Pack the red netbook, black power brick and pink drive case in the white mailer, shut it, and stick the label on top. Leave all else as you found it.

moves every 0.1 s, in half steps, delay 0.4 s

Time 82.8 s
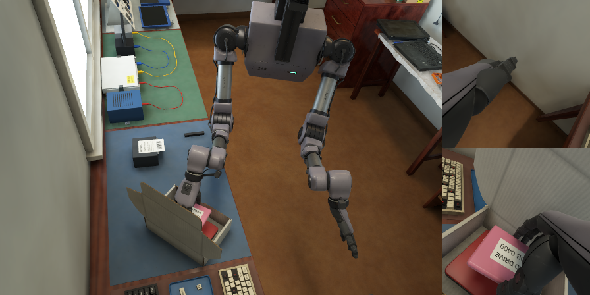C549 R493771405509600496453501412077t515503624i525594626m505595625r485594622l463588609e520747504 L607754372448571452414458530029t555396574i530357597m505347602r480355597l456380588e607736480

hold
hold
hold
R500516500
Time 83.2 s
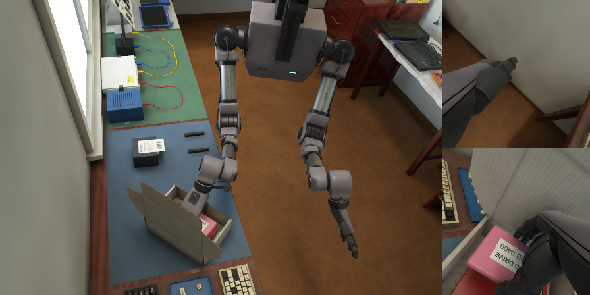C549 R496772399506600496445500417077t515503624i525594626m505595625r485594622l463588609e524743499 L607754372448571452414458530029t555396574i530357597m505347602r480355597l456380588e607736480

R500536500
R500554502
R500562500
R500562500500500500500
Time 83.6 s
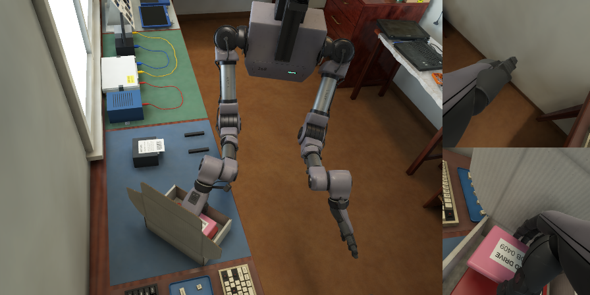C549 R496774399506600496445500416077t515503624i525594626m505595625r485594622l463588609e524744499 L607754372448571452414458530029t555396574i530357597m505347602r480355597l456380588e607736480

R500558500
R500544502 Ll500501501
R500532502 Ll500498497
R500516500
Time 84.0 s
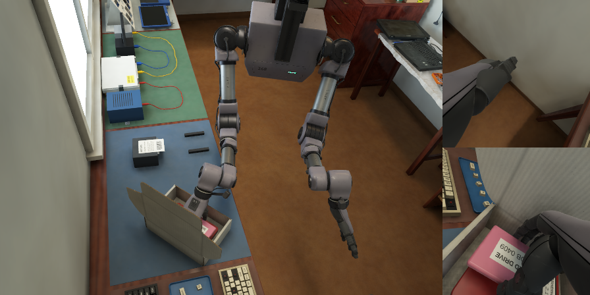C549 R496787399506600496445500416077t515503624i525594626m505595625r485594622l463588609e523745501 L607754372448571452414458530029t555396574i530357597m505347602r480355597l456380588e607736480

hold
hold
hold
Rt502522499i499488501m500494500r500497500
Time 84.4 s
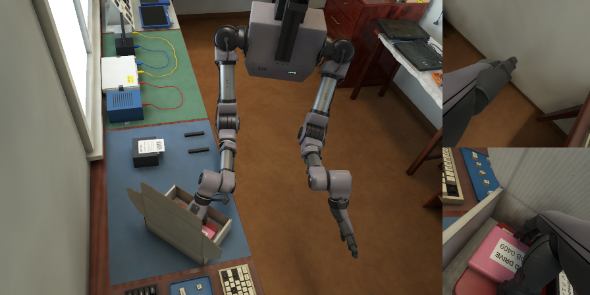C549 R497794400506600496445500416077t515503624i525594626m505595625r485594622l463588609e523745502 L607754372448571452414458530029t555396574i530357597m505347602r480355597l456381589e607736480

Rt500507500i500496500m500498500r500499500
Rt500499500i500501500m500501500r500501500
Rl500501500
Ri500501500m500501500r500501500
Rt500500501i500501500m500501500r500502500l500502499
Rt500498500i500503500m500503500r500503500l499504499
Rt500492500i501506500m500506500r499506500l498508497
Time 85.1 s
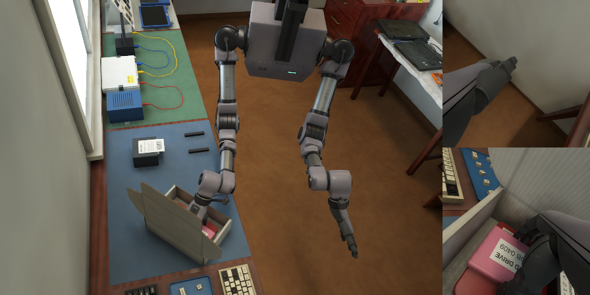C549 R497794400506600496445500416080t515500624i525596625m505596625r485595622l463588609e523745502 L607754372448571452414458530029t555396574i530357597m505347602r480355597l456380588e607736480

Rt500491499i500504500m500507500r499507500l498507497
Ri500504500r500504500l498508497
R500498500i500501500m500501500l499506497
R500480500
R500458500i500499500
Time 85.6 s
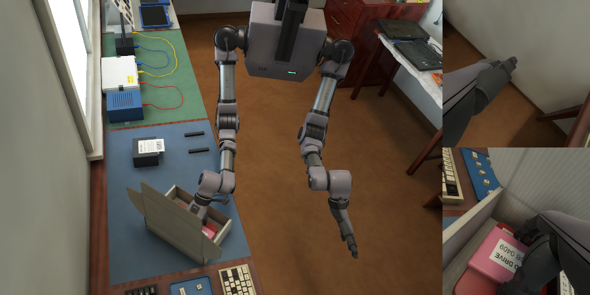C549 R497794400506600496445500416090t515495625i525601625m505600625r484600622l462592608e523745502 L607754372448571452414458530029t555396574i530357597m505347602r480355597l456380588e607736480

R500436500
R500420500 Ll500501501
R504406502500498496500 Ll500498497
R509400505497494492500t500501500
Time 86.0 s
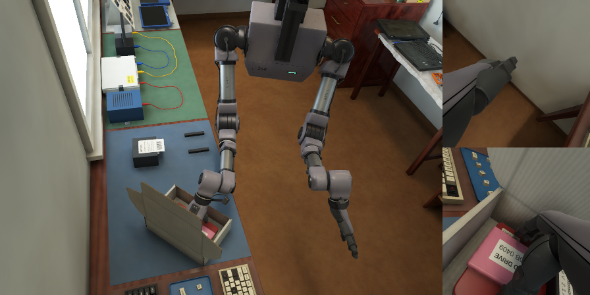C549 R497791400506600496445500416096t515491624i526603625m505603625r484603622l461599605e523745502 L607754372448571452414458530029t555396574i530357597m505347602r480355597l456380588e607736480

R515406508493486487500
R523418512488480479500
R527420507485478477500
R530414499483476478500
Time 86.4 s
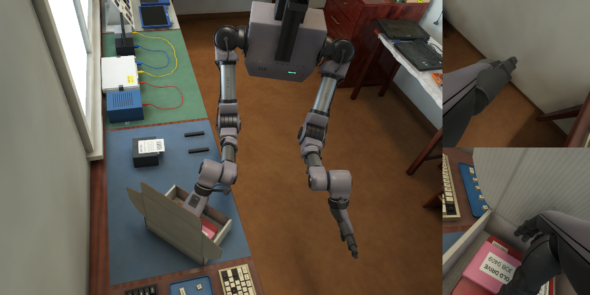C549 R497773400508600495446500416096t515491624i526602625m505603625r484603622l461600604e524744500 L607754372448571452414458530029t555396574i530357597m505347602r480355597l456381589e607736480

R531406489481476478500
R528408483480476480500
R526406479478476480500
R524408477478478480500
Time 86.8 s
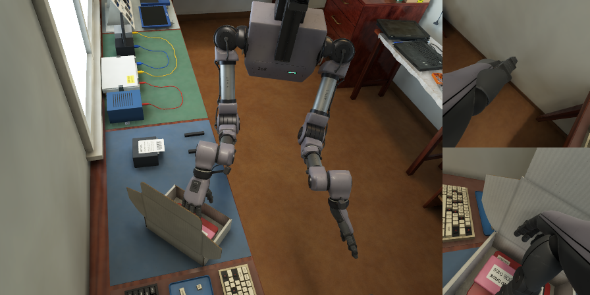C549 R503753401523597487459498409096t515492624i526602625m505603625r484603622l461600604e522743499 L607754372448571452414458530029t555396574i530357597m505347602r480355597l456380588e607736480

R523410473478478480500
R521408472476478481500
R517412472476478483500
R513410474476478483500
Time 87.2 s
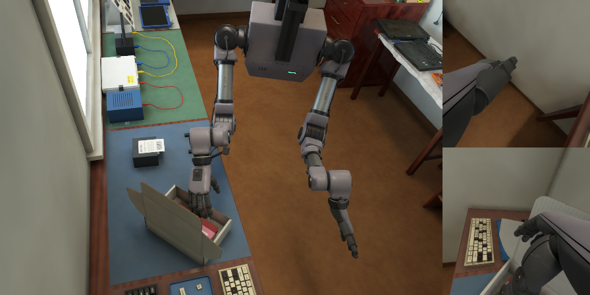C549 R510733397539589478475488404096t515492624i526602625m505603625r484603622l461600604e516740493 L607754372448571452414458530029t555396574i530357597m505347602r480355597l456380588e607736480

R510406479476478485500
R504406481478478486500
R501422488485480490500
R499442492489486493500
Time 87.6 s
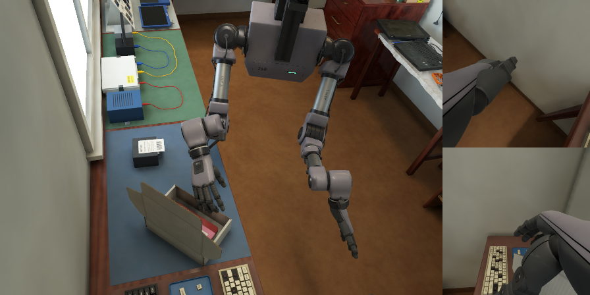C549 R515713391555579472489473404096t515492624i526602625m505603625r484603622l461600604e507733487 L607754372448571452414458530029t555396574i530357597m505347602r480355597l456380588e607736480

R500472496494494497500
R500492500
Ll500501501
Ll500498497
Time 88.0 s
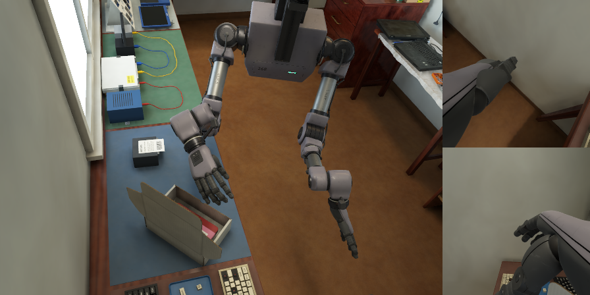C549 R516694388565570471501461408096t515492624i526602625m505603625r484603622l461600604e499725482 L607754372448571452414458530029t555396574i530357597m505347602r480355597l456380588e607736480

hold
hold
Lt504502501i500501501
Lt519519512i499509510m500506506r500503503l500500499
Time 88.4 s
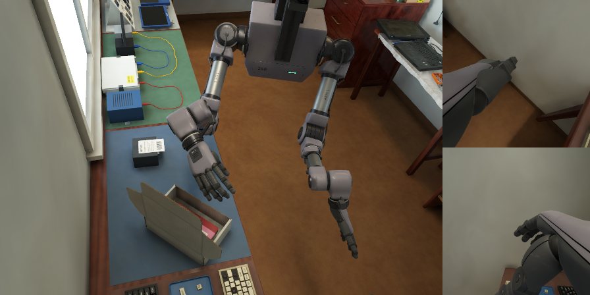C549 R516692388567569470502459409096t515492624i526602625m505603625r484603622l461600604e499725482 L607754372448571452414458530029t555396574i530357597m505347602r480355597l456381589e607736480

Lt522548530i497522519m500521516r501512511l500501501
Lt500576544i496530522m500535520r502522518l501506506
Lt457591541i497528518m500537516r503528519l502511509
Lt445573522r502522513l503513510
Lt457543505i499509504m500514503r502517507l502508506
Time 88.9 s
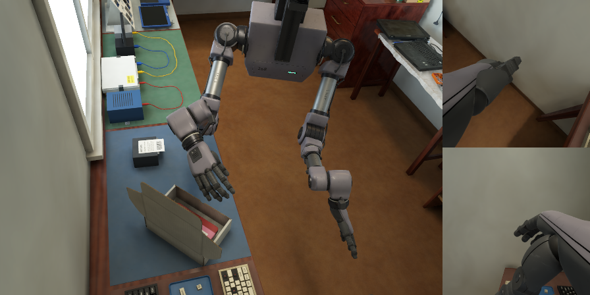C549 R516692387566569470502459409096t515492624i526602625m505603625r484603622l461600604e499725482 L607754372448571452414458530038t572412585i529365607m505354609r480359601l457382590e607736480

Lt480521497r501510503l501504503
Lt489508498
hold
hold
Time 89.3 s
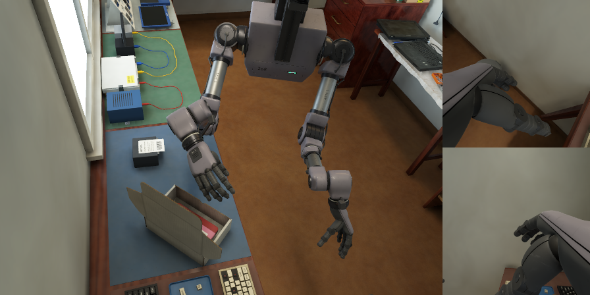C549 R516692387566569470502459409096t515492624i526602625m505603625r484603622l461600604e499725482 L607754372448571452414458530096t527504625i526393624m505391625r483388620l460397603e607736480

Lt498500500
B501500496
B503499484
B507497468
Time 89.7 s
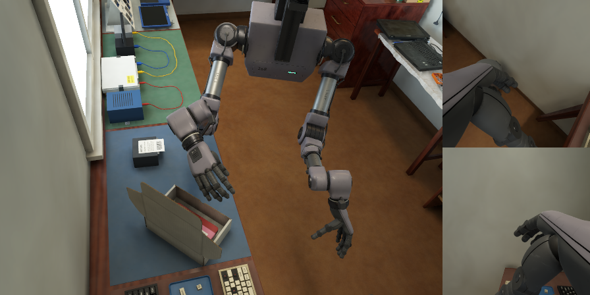C549 R516692387566569470502459409096t515492624i526602625m505603625r484603622l461600604e499725482 L607754372448571452414458530096t516512623i526395624m505394625r484393621l460398603e607736480

B511496452
B513495441
B515494434
B515494432
B514494435
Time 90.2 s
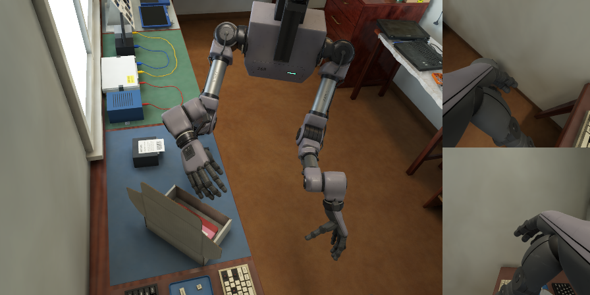C549 R505692390564569466496459409096t515492624i526602625m505603625r484603622l461600604e492725486 L594754368445571456417458536096t515512623i526395624m505394625r484393621l460398603e599736475

B512494442
B510496455
B507498470
B503499486
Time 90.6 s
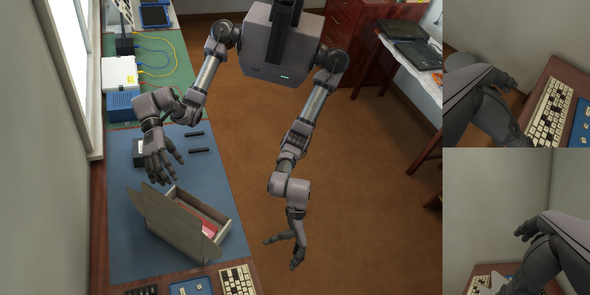C549 R470692400556568454478459412096t515492624i526602625m505603625r484603622l461600604e477725497 L554754362438571467425458551096t515512623i526395624m505394625r484393621l460398603e580736465

hold
hold
hold
hold
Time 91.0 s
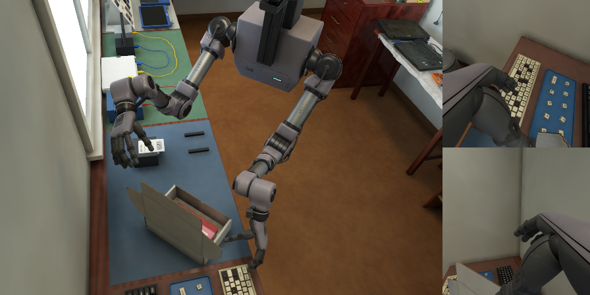C549 R450692410550568447467459415096t515492624i526602625m505603625r484603622l461600604e470725504 L528754362434571475432458560096t515512623i526395624m505394625r484393621l460398603e569736462

hold
hold
R502502498t500504501i500498500m500499500r500499500l500502499 L498490502498508500500t500499500i499505501m500501500r500502500l500501501
R502504498502500502500t500507501i499494500m500496500r500495500l500499501 L494480503496516498500t500496501i499509501m500505500r501506500l501503502
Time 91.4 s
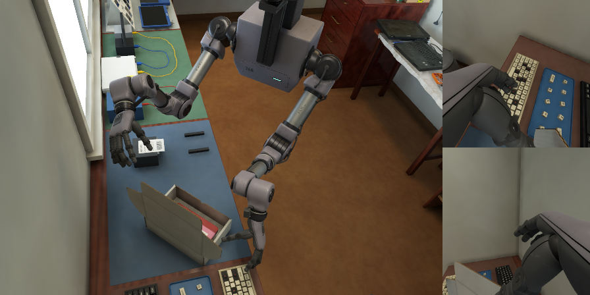C549 R451692410551569448467459415096t515492624i526602625m505603625r484603622l461600604e470725504 L529754362434571475432458560096t515512623i526395624m505394625r484393621l460398603e570736462

R502506498t500510501i499491500m500492500r501492500l501496502 L492470503494526497500t500492501i499511501m500508500r501509500l501506503
R502504496502500502500t500511500i499490500m500490500r501490500l502493504 L490462505492532497500t500490501i499511500m500511500r501510500l502507504
R503506494502500502500t500510500i499490500m500489500r501489500l502493503 L487458506490536499500t500489500i499510500m500511500r501510500l502508504
R503508494504500502500t500509500i499490500m500489500r501489500l501493503 L483460506490536499500t500489500i499511500m500511500r501510500l502508503
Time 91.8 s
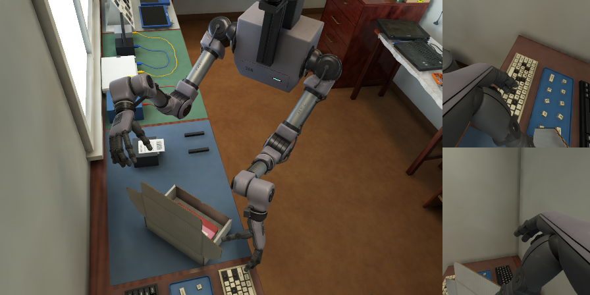C549 R451692410550569448467459415093t515493624i525601625m505602625r484602622l461600604e471725504 L529752362433571477434459563096t515511623i526398625m505394625r484394622l460398603e570736462

R503510494504500504500t500504500i499490500m500489500r501489500l502493502 L481460506488536499500t500489500i499511500m500511500r501511500l502508502
R505510493504500504500t500504500i500495500m500495500r500495500l501493501 L479462506488536501500t500489500i500505500m500511500r501511500l502508501
R507512491506500503500i500496500m500495500r500495500l501495500 L477464507488536501500t500495500i500504500m500505500r500505500l501506500
R505514489506502503500m500497500l501496500 L475466507488536501500t500496500m500505500r500505500l501505500
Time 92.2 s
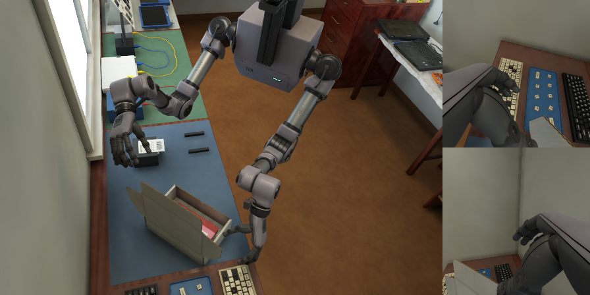C549 R451693409549570449468460414068t515506625i524588625m505590625r485590622l463592608e472724502 L526745364430571489451464579075t515499624i524412625m505407625r485407621l462407608e571735460

R505516489507500505500t500503500m500497500l501496500 L473466507486536502500t500497500i500502500m500501500l501504500
R507516491507500505500t500503500 L473468507486536502500t501483498i499509499m500505499
R507516489507500505500t500505500i500497500m500498500 L473468509484534502500t500499500i500501500m500502500l500501500
R507516487507500505500t500500499i500499500m500499500 L473468509484532502500t499501500i500498500m500501500
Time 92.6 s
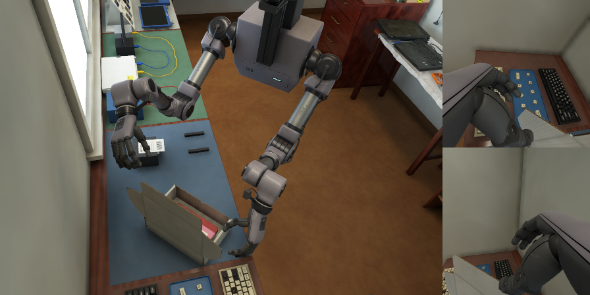C549 R452696408548574452469463412056t515511625i524581625m505582625r486581622l464584609e474724500 L521736366429570501474472593055t515489624i524420625m505418625r486418621l464417609e572734457

R507516489507502505500t500501500 L473470509482532502500t499507501
R507514489506502503500i500501500 L471470509480532500500i500498500
R507516489508500503500 L471470509480532500500
R505516489509500505500 L469470509480532500500
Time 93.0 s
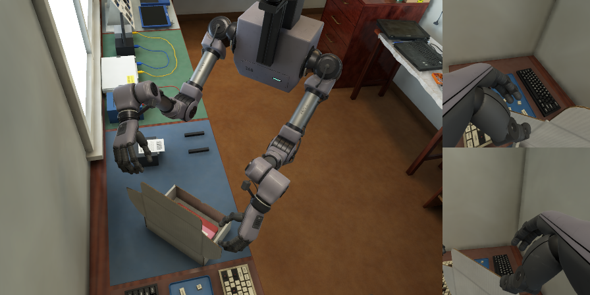C549 R454700405545578456470466411049t515515625i523578625m505579626r486580622l465580610e477723498 L515729368430570512500483599043t516481624i523424625m505421625r486420622l465420609e572731454

R507514489507500505500 L471470509480530498500
R507514489506500503500 L471472509478530498500
R505512491504500504500 L469474509477530496500
R505512491504502504500 L467472510477530496500
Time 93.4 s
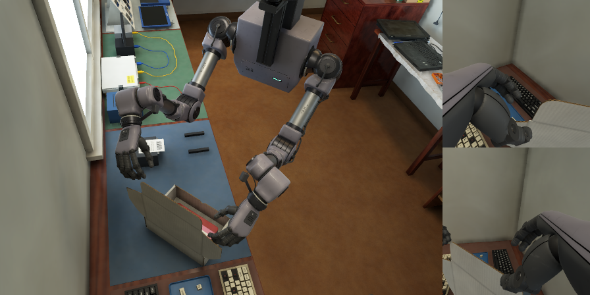C549 R455703403542581460470471409049t515515625i523579625m505579626r486580622l465580610e480722495 L508723370434573519524497597050t515486625i523421625m505421625r486420622l465420609e571728452

R503510494504502504500 L467474510479530494500
R503508494504500504500 L467476512479530492500
R502508496 L465474514481530492500
R502506496502500502500 L465474514483530492500
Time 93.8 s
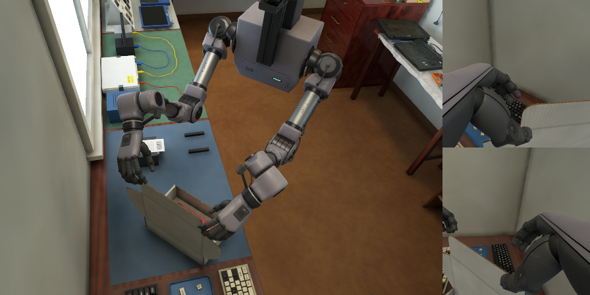C549 R456706401540584463471474408049t515515625i523579625m505579626r486580622l465580610e483721493 L502717373440577520546513588050t515486625i523421625m505421625r486420622l465420609e568723450

R502504498502500502500 L473480511487524491500
R504504496502500502500 L481486506489516493500
L490492503494508497500
hold
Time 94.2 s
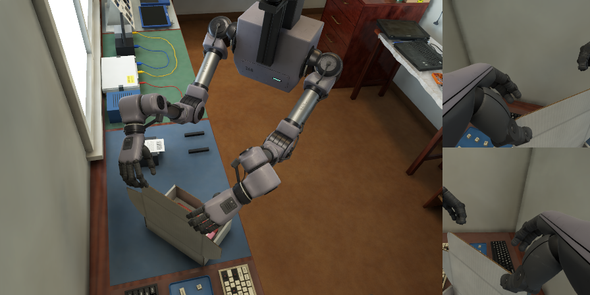C549 R456708400538586465471476407049t515515625i523579625m505579626r486580622l465580610e484720492 L495712375449583521566522572050t515486625i523421625m505421625r486420622l465420609e563716447

hold
hold
R500506502t500504500i500497500m500496500r500496500l500498500 L500508502t500496500i500503500m500504500r500503500l501504500
R500514502t500505500i500495500m500495500r500495500l501496500 L500514502t500495500i500505500m500505500r500505500l501505500
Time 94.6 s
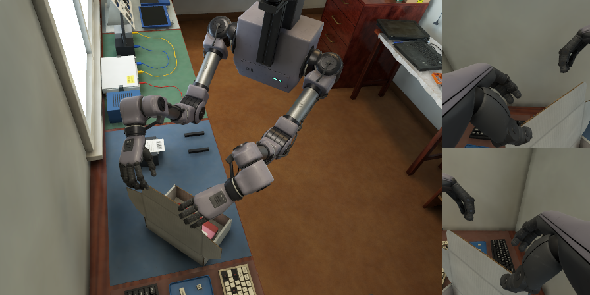C549 R457709399537587467471476407049t515515625i523579625m505579626r486580622l465580610e485720492 L492709377455587520574523563050t515486625i523421625m505421625r486420622l465420609e561712446

R500522504t500505500m500495500r500495500 L500522504t500495500m500505500l501505500
R500526504t500505500i500495500m500495500r500495500l501496500 L500526504500500502500t500495500i500505500m500505500r500505500l501505500
R500528502t500505500i500495500m500495500r500495500l501496500 L500528502t500495500i500505500m500505500r500505500l501505500
R502526502498500500500t500505500i500495500m500495500r500495500l501496500 L502526502i500505500m500505500r500505500l501505500
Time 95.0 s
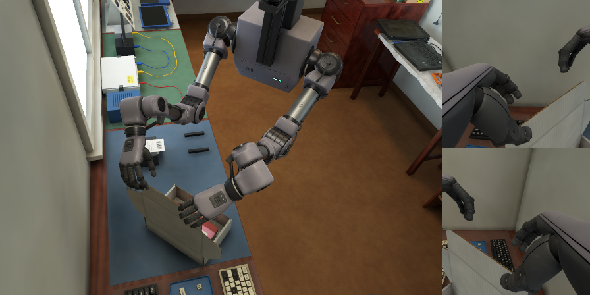C549 R457711400537587467471476407044t515517625i523577625m505576626r487577622l465578610e485721492 L492711377455587520574523563045t515483625i523423625m505424625r486423622l466423609e562713446

R502522502t500505500i500495500m500495500r500495500l501496500 L502522502498500500500t500495500i500505500m500505500r500505500l501505500
R500520502496500500500t500505500i500495500m500495500r500495500l501496500 L500520502498500502500t500495500i500505500m500505500r500505500l501505500
R500516502t500505500i500495500m500494500r500495500l501495500 L500518502498500504500t500495500i500505500m500505500r500505500l501505500
R500514502496500500500t500506500i500495500m500494500r500495500l501495500 L502514500496500504500t500495500i500505500m500505500r500505500l501505500
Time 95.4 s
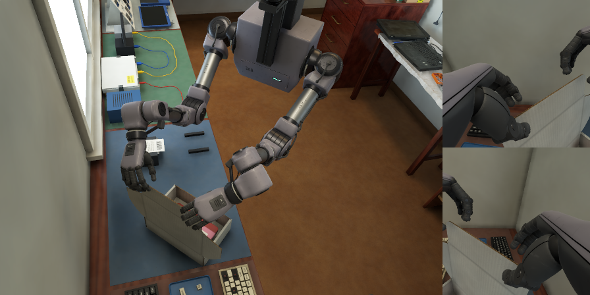C549 R457716400537587466471476407032t515523625i523570625m505570626r487571622l466573610e486724494 L492716378454586521574524563033t515478625i523429625m505430625r487429622l467429609e562716448

R502508502494500503500t500505500i500495500m500494500r500495500l501495500 L502508500496500502500t500495500i500505500m500505500r500505500l501505500
Rt500505500i500495500m500494500r500495500l501494500 L502502502496500502500t500495500i500505500m500505500r500505500l501505500
R502500502494500501500t500506500i499495500m500494500r500495500l501494500 L500500504496500504500t500494500i500505500m500505500r500505500l501505500
R502502504492500501500t500506500i499494500m500494500r500495500l501494500 L502502504495500507500t500494500i500505500m500505500r500505500l501505500
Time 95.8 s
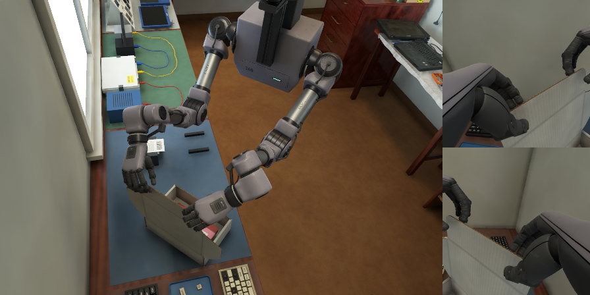C549 R457720401537586464471473408020t515529625i522565625m505563626r488565622l468568610e487727497 L492720378452586519573527563022t515472625i522435625m505436625r488435622l468435609e564720450

R505504510486500504500t500506500i499494500m500494500r500495500l501494500 L505504508491500511500t500494500i500505500m500505500r500505500l501505500
R507504513479500506500t500506500i499494500m500494500r500495500l501494500 L509504511486500516500t500494500i500505500m500505500r500505500l501505500
R510508519469500509500t500506499i500498499r500495500l501494500 L514508519479500524500t500499500i500505500m500505500r500505500l501505500
R515512525461500512500t500507497i500494497m500499498r501493500l502493500 L517512524473500531500t500497499i500502500m500501500r501506500l501505500
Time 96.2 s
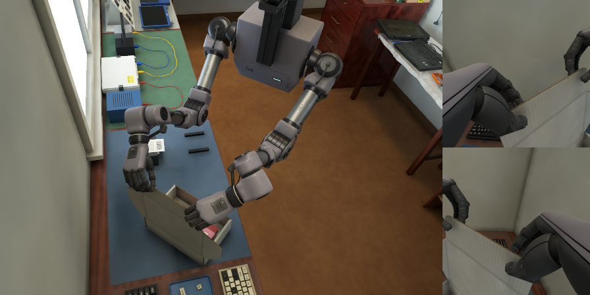C549 R458720401535584460472469409007t515535625i521559626m505556626r488559622l469561610e488729498 L492720378449585516572531562009t515466625i521441625m505442625r488441622l469441609e564722451

R517518528459500513500t501514494i499490496m500498498 L519518528471500533500t501490497i500505498m500501499
R517522528461500510500t502519492i499485495m500496497 L519522526473500531500t501483494i499510496m500502498
R515528525463500510500t501517493 L517528522475502529500t502481492i499514494m500504497
R515536523467498510500t500514494i499483493m500494497r500499500 L514534521477502527500t501484493m500503498
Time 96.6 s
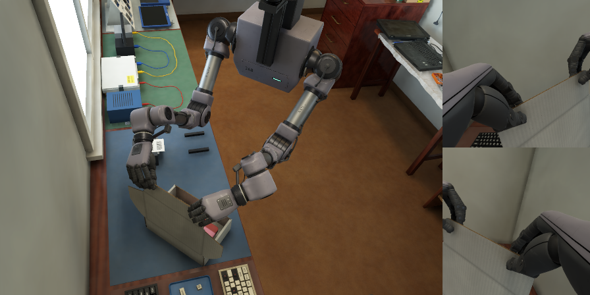C549 R459721404529576442475448419000t516539625i521558626m505551626r489553622l471554610e492739507 L494721381435576504565552556003t515463625i521443627m505447626r489447622l471447609e570733459

R512546519475500509500i499482493 L514542519482500520500t500486494i498519492m500505498r500502500l500501500
R510552517483500506500t499510496m500492496 L512548517490500515500t499489496
R509550511488500503500r500496498 L507548513493500509500m500508497r500503499
R507542507494500501500t499513495i499486494r501493497 L505540510496500504500t499487495i499515494m500508496r500506497
